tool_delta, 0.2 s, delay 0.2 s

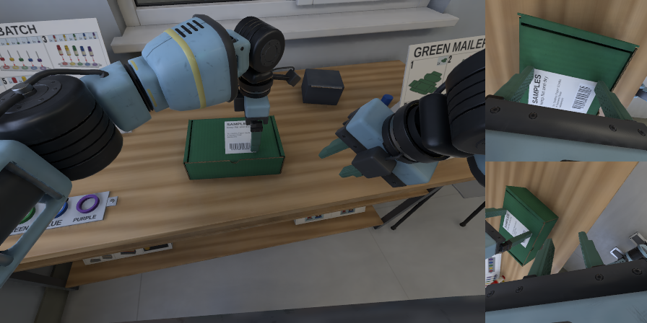R 167 281 220, -21 89 40, 73 42 -54, 40. L 25 358 380, 0 100 3, 8 3 -100, 98. Base. Camera 1205, 0 79 62, 100 0 0

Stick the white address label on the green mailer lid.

R500500500 L496500502 B500500500
